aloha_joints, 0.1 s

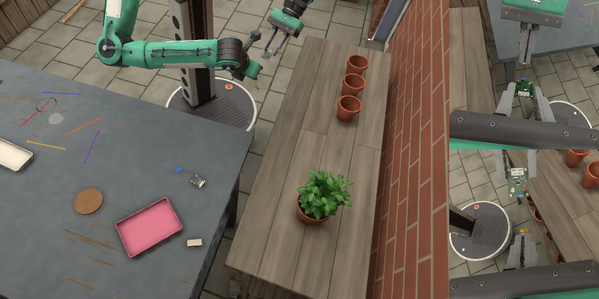R joints 25 37 -38 107 77 -84 115, 481 -129 168, -13 58 -80, 95 29 6, 3. L joints 23 22 -44 117 -128 74 -23, 459 -36 214, 12 -69 -71, -98 -17 0, 29. Torso joints 822. Camera 1060 -678 902, -44 33 -84, 59 80 0
[0.398, 0.377, -0.774, 2.045, -2.233, 1.290, -0.399, 0.26, 0.437, 0.642, -0.660, 1.864, 1.338, -1.461, 2.002, 0.03, 0.822]

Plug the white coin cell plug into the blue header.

[0.398, 0.377, -0.774, 2.045, -2.232, 1.290, -0.399, 0.17, 0.476, 0.662, -0.682, 1.836, 1.359, -1.502, 1.823, 0.00, 0.822]
